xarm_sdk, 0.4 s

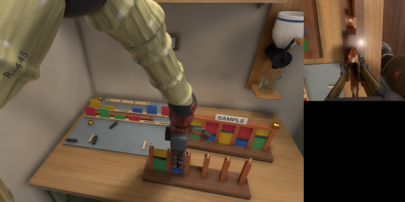R 504 -4 904, 1 -1 -100, -87 -49 0, 13. Base. Camera 119 -228 1490, 61 55 -57, 66 -75 -2
arm.set_servo_cartesian([503.7, -4.0, 903.7, -179.8, -0.9, -60.9])
arm.set_gripper_position(85)
base.move(0.0, 0.0, 0.0)

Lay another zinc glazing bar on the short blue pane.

arm.set_servo_cartesian([503.6, -3.3, 902.2, -179.9, -1.0, -60.9])
arm.set_gripper_position(163)
